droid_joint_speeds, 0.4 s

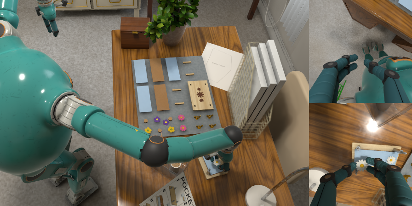R joints 59 109 -60 72 -65 71 91, 397 -670 86, 0 -1 -100, 34 94 -1, 22, tips 0 -18 145, 12 20 146, -12 21 146. L joints 132 74 -52 137 -43 100 -3, 253 149 321, 0 0 -100, -26 -97 0, 14, tips 0 16 146, 12 -14 147, -12 -14 147. Torso joints 397. Base. Camera -173 -789 1271, 42 35 -84, 70 -71 5

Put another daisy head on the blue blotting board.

[0.00, -0.01, 0.00, -0.03, 0.00, 0.00, -0.02, 0.95, 0.000, 0.000, 0.000, 0.000, 0.000, 0.000, 0.000, 0.002, 0.000, 0.00, 0.00, 0.00, 0.00, 0.00, 0.00, 0.00, 0.89, 0.000, 0.000, 0.000, 0.000, 0.000, 0.000, 0.000, 0.000, 0.000, 0.000, 0.000, 0.000, 0.000]
